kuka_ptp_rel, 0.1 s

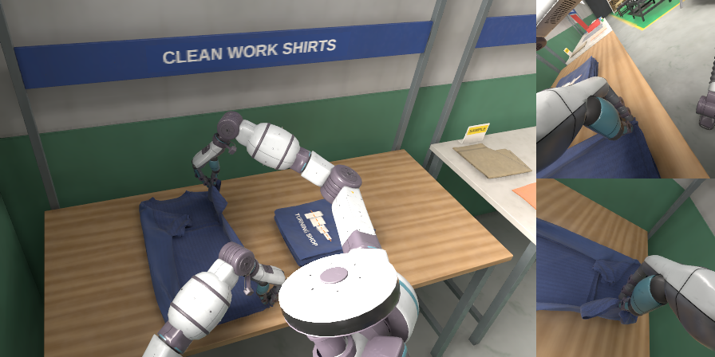R joints 122 61 -68 79 92 -84 -18, 819 -479 179, -15 -12 -98, 81 56 -20, 0, tips 22 50 154, 30 66 155, 6 62 154. L joints 99 8 -71 116 86 -80 -26, 415 -243 22, 0 0 -100, 59 80 0, 0, tips 22 -46 154, 32 -65 156, 5 -64 155. Torso joints 282. Base. Camera 49 607 1262, 34 -70 -62, -87 -49 8

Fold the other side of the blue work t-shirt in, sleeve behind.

R: PTP_REL {A1 -0.01, A2 -0.04, A3 -0.01, A4 -0.06, A5 -0.01, A6 0.00, A7 -0.02}
R: GRIP(0.4)
